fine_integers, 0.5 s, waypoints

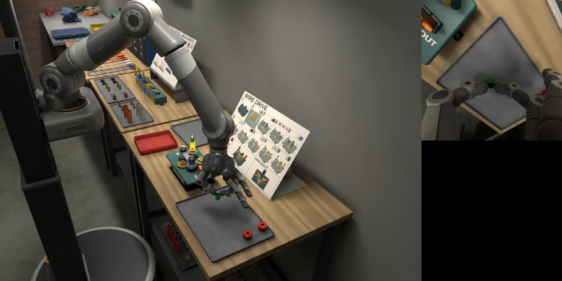R 458 -421 69, 1 -1 -100, 72 -70 2, 10, tips 0 -19 158, 30 107 170, 0 15 161, -30 106 171. Base. Camera -6 -1231 863, 40 75 -52, 89 -47 1
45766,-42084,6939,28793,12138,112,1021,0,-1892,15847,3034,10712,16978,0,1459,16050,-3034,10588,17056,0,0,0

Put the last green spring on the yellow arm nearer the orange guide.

49694,-31178,15836,28716,12473,138,0,0,-1099,15439,3034,9610,17507,0,159,15350,-3034,9551,17644,1,-5,1
